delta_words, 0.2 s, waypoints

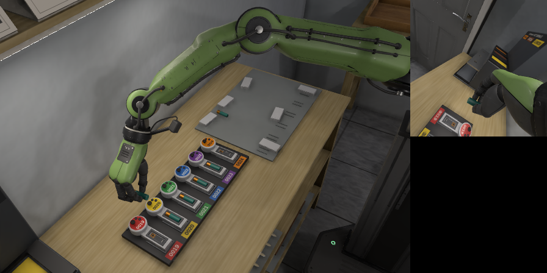R -195 673 507, 3 100 -2, -51 0 -86, 8, tips 14 33 125, 24 55 125, 7 57 125, -11 43 56. Base. Camera 918, -4 70 72, 100 5 0

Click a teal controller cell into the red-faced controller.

R left 1 down 24 near 1 tipaway 0 close 8t503518494i497491497m499490495r500500500 B500500500
